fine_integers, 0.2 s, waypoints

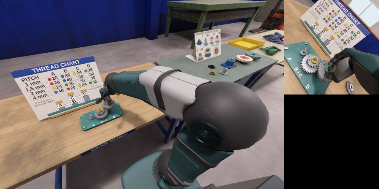R 473 171 982, 0 1 -100, 94 34 0, 20, tips 15 30 124, 22 66 125, 5 65 124. Base. Camera 16 142 1446, 66 -27 -70, -38 -93 0
47285,17062,98249,-18021,-25655,-75,2003,1510,3031,12366,2169,6603,12528,465,6466,12402,0,0,0

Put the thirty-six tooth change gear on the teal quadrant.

47179,16946,97035,-18071,-25580,-101,520,1822,5192,11600,2031,4905,11976,415,6051,12255,-13,3,-2
